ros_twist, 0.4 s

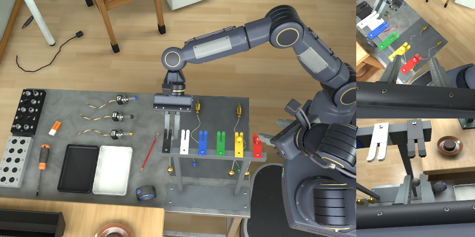R 549 106 344, -13 79 -60, 99 16 0, 14. L 279 117 518, 50 -40 -77, -62 -78 0, 50. Camera 370 551 1370, 15 -43 -89, -97 -24 -5

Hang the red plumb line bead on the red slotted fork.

right_twist: {linear: {x: -0.056, y: -0.049, z: 0.062}, angular: {x: -0.06, y: 0.00, z: -0.26}}
right_gripper: {position: 0.000}
left_twist: {linear: {x: 0.000, y: 0.000, z: 0.000}, angular: {x: 0.00, y: 0.00, z: 0.00}}
left_gripper: {position: 0.050}
